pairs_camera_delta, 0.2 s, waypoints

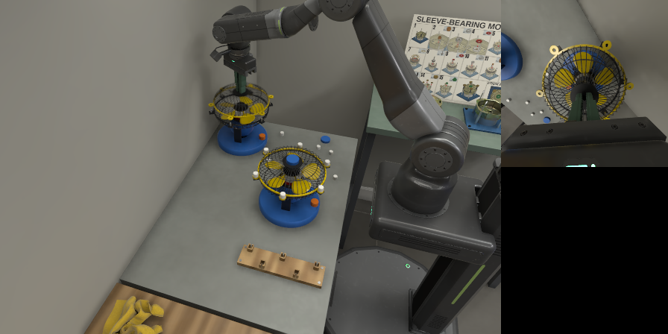R -33 -266 1198, 2 72 69, -67 -51 55, 7. Base. Camera 862, -2 -72 -69

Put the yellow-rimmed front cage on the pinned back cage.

position x=+0 y=+0 z=-1 grip=-7 | base forward=+0 left=+0 turn_left=+0.0
